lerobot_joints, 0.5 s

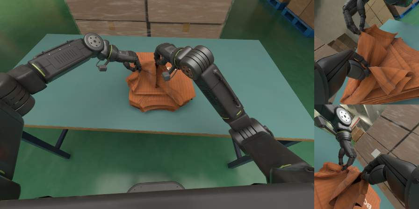R joints 39 21 -34 117 23 -68 22, 568 -32 207, 44 24 -87, 76 41 50, 0, tips 13 38 102, 17 47 105, 4 46 105, -11 40 102, -23 43 92. L joints 78 33 -84 69 125 -49 -63, 612 64 127, 9 -28 -96, -17 94 -29, 0, tips 14 -39 102, 17 -49 105, 4 -34 103, -11 -39 102, -24 -40 92. Torso joints 691. Base. Head -3 55. Camera 126 -3 550, 57 -3 -82, -5 -100 0
{"right_j1.pos": 38.6, "right_j2.pos": 21.3, "right_j3.pos": -34.0, "right_j4.pos": 117.1, "right_j5.pos": 23.2, "right_j6.pos": -68.3, "right_j7.pos": 22.2, "right_grip.pos": 0, "right_thumb_x.pos": 12.8, "right_thumb_y.pos": 37.8, "right_thumb_z.pos": 102.5, "right_index_x.pos": 17.4, "right_index_y.pos": 47.5, "right_index_z.pos": 105.5, "right_middle_x.pos": 3.5, "right_middle_y.pos": 46.2, "right_middle_z.pos": 104.8, "right_ring_x.pos": -10.6, "right_ring_y.pos": 40.4, "right_ring_z.pos": 102.2, "right_little_x.pos": -22.6, "right_little_y.pos": 42.6, "right_little_z.pos": 92.1, "left_j1.pos": 77.8, "left_j2.pos": 33.2, "left_j3.pos": -84.0, "left_j4.pos": 69.4, "left_j5.pos": 125.4, "left_j6.pos": -49.5, "left_j7.pos": -63.1, "left_grip.pos": 0, "left_thumb_x.pos": 14.0, "left_thumb_y.pos": -39.0, "left_thumb_z.pos": 101.7, "left_index_x.pos": 17.3, "left_index_y.pos": -48.9, "left_index_z.pos": 104.7, "left_middle_x.pos": 3.8, "left_middle_y.pos": -34.0, "left_middle_z.pos": 102.9, "left_ring_x.pos": -10.9, "left_ring_y.pos": -38.6, "left_ring_z.pos": 102.0, "left_little_x.pos": -23.7, "left_little_y.pos": -40.0, "left_little_z.pos": 91.5, "t1.pos": 690.6, "forward.pos": 0.0, "left.pos": 0.0, "turn_left.pos": 0.0, "pan.pos": -3.0, "tilt.pos": 55.1}

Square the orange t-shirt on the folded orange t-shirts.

{"right_j1.pos": 38.6, "right_j2.pos": 21.3, "right_j3.pos": -33.9, "right_j4.pos": 117.1, "right_j5.pos": 23.3, "right_j6.pos": -68.4, "right_j7.pos": 22.2, "right_grip.pos": 0, "right_thumb_x.pos": 17.3, "right_thumb_y.pos": 67.5, "right_thumb_z.pos": 83.4, "right_index_x.pos": 16.5, "right_index_y.pos": 27.2, "right_index_z.pos": 95.3, "right_middle_x.pos": 4.2, "right_middle_y.pos": 37.1, "right_middle_z.pos": 100.4, "right_ring_x.pos": -10.6, "right_ring_y.pos": 40.8, "right_ring_z.pos": 102.2, "right_little_x.pos": -22.7, "right_little_y.pos": 42.6, "right_little_z.pos": 92.1, "left_j1.pos": 80.6, "left_j2.pos": 29.7, "left_j3.pos": -91.9, "left_j4.pos": 72.0, "left_j5.pos": 119.0, "left_j6.pos": -41.6, "left_j7.pos": -48.8, "left_grip.pos": 0, "left_thumb_x.pos": 14.3, "left_thumb_y.pos": -49.2, "left_thumb_z.pos": 96.6, "left_index_x.pos": 17.1, "left_index_y.pos": -40.5, "left_index_z.pos": 101.8, "left_middle_x.pos": 3.9, "left_middle_y.pos": -33.0, "left_middle_z.pos": 102.3, "left_ring_x.pos": -10.9, "left_ring_y.pos": -38.7, "left_ring_z.pos": 102.0, "left_little_x.pos": -23.5, "left_little_y.pos": -40.8, "left_little_z.pos": 91.5, "t1.pos": 690.2, "forward.pos": 0.0, "left.pos": 0.0, "turn_left.pos": 0.0, "pan.pos": -3.0, "tilt.pos": 55.0}
